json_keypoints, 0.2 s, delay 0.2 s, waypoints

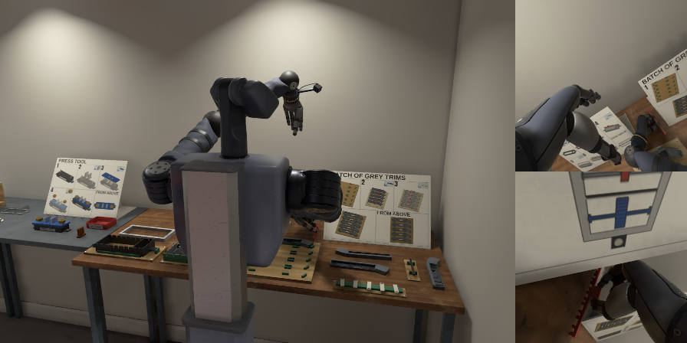R 673 -154 31, -1 -79 -62, 100 -2 1, 10, tips 15 29 124, 15 64 125, 7 44 65, -10 41 58, -22 41 52. L 614 -81 465, 0 0 -100, -100 0 0, 96, tips 15 12 123, 21 -106 124, 4 -106 125, -13 -107 122, -28 -104 102. Base. Camera -929 -317 705, 94 24 -25, 25 -97 -2
{"right": {"points": [673.8, -59.2, 105.3, 658.0, -153.3, 31.0, 687.7, -153.8, 31.3], "thumb": [15.3, 29.2, 124.0], "index": [15.4, 63.9, 125.1], "middle": [6.6, 44.0, 65.0], "ring": [-10.4, 41.3, 57.5], "little": [-21.8, 41.1, 52.1]}, "left": {"points": [614.6, -81.5, 585.3, 556.5, -81.4, 465.3, 672.5, -81.4, 465.2], "thumb": [15.1, 12.0, 123.1], "index": [21.1, -105.7, 124.2], "middle": [4.0, -106.2, 125.3], "ring": [-12.5, -106.9, 121.5], "little": [-28.1, -104.4, 102.2]}, "base": [0.0, 0.0, 0.000]}

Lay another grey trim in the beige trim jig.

{"right": {"points": [673.5, -58.9, 99.2, 662.6, -153.1, 24.9, 682.6, -153.4, 25.1], "thumb": [15.3, 34.2, 123.0], "index": [15.9, 58.0, 123.7], "middle": [6.4, 44.0, 65.8], "ring": [-9.6, 40.8, 58.1], "little": [-21.2, 40.3, 52.5]}, "left": {"points": [615.4, -81.8, 585.9, 557.4, -81.7, 465.9, 673.4, -81.7, 465.8]}, "base": [-0.1, 0.0, 0.000]}
